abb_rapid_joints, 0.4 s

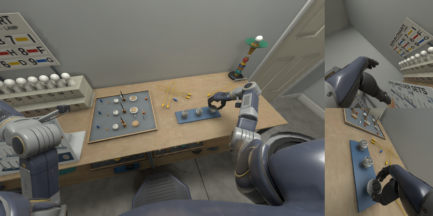R joints 50 46 -15 45 48 -89 -88, 511 -459 75, 1 1 -100, 66 75 1, 42, tips 15 18 124, 24 75 125, 7 75 125, -10 40 66, -21 39 60. L joints 82 28 -72 134 -39 -82 34, 398 457 393, 34 71 -62, -45 -46 -77, 96, tips 15 12 123, 21 -106 124, 4 -106 125, -13 -107 122, -28 -104 102. Torso joints 608. Base. Head -11 53. Camera 105 -15 711, 58 -11 -81, -18 -98 0
T_ROB_R: MoveAbsJ [49.5,46.5,-14.7,45.2,48.3,-89.0,-88.0], vmax, fine, tool0;
T_ROB_R: g_MoveTo 42.2;
T_ROB_R: Set_thumb [14.8,18.0,124.1];
T_ROB_R: Set_index [23.7,75.3,125.2];
T_ROB_R: Set_middle [6.7,75.1,125.0];
T_ROB_R: Set_ring [-10.1,40.2,66.1];
T_ROB_R: Set_little [-21.4,39.0,59.5];
T_ROB_L: MoveAbsJ [81.7,28.1,-72.5,134.4,-39.0,-82.4,33.5], vmax, fine, tool0;
T_ROB_L: g_MoveTo 96.0;
T_ROB_L: Set_thumb [15.0,12.0,123.1];
T_ROB_L: Set_index [21.1,-105.7,124.2];
T_ROB_L: Set_middle [4.0,-106.2,125.3];
T_ROB_L: Set_ring [-12.5,-106.9,121.5];
T_ROB_L: Set_little [-28.1,-104.4,102.2];
Set_torso [608.3];
Set_base [0.0,0.0,0.0];
Set_head [-10.6,53.5];

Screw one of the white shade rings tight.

T_ROB_R: MoveAbsJ [50.2,39.7,-12.7,54.4,44.8,-83.1,-75.6], vmax, fine, tool0;
T_ROB_R: Set_thumb [14.9,18.5,124.3];
T_ROB_R: Set_index [23.6,75.4,125.2];
T_ROB_R: Set_middle [6.7,75.1,124.9];
T_ROB_R: Set_ring [-10.5,40.3,66.1];
T_ROB_R: Set_little [-21.4,39.4,58.7];
T_ROB_L: MoveAbsJ [81.6,28.1,-72.4,134.4,-39.1,-82.6,33.5], vmax, fine, tool0;
Set_base [0.0,-0.1,0.0];
Set_head [-10.7,53.5];
